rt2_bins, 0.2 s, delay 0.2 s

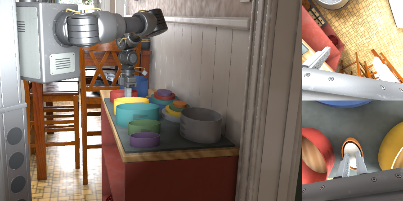R 537 -97 44, 1 0 -100, -54 -84 0, 16. L 439 371 249, 0 0 -100, 0 100 0, 110. Base. Camera -827 -1120 451, 82 53 -23, 55 -84 2

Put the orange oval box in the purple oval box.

0 128 128 129 128 128 128 186 128 128 128 128 128 128 0 128 128 128
